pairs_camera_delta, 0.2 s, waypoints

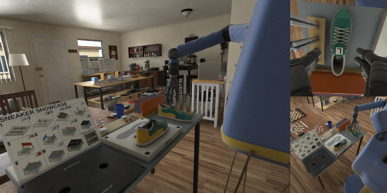R 224 30 1259, 3 97 23, -59 21 -78, 104, tips 0 -64 177, 15 63 178, -15 62 178. Base. Camera 476, -4 -97 -23

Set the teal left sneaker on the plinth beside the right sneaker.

position x=+1 y=+19 z=+4 grip=-6 thumb thumb_x=+0 thumb_y=+7 thumb_z=+0 index index_x=+0 index_y=-3 index_z=+0 middle middle_x=+0 middle_y=-3 middle_z=+0 | base forward=+0 left=+0 turn_left=+0.0
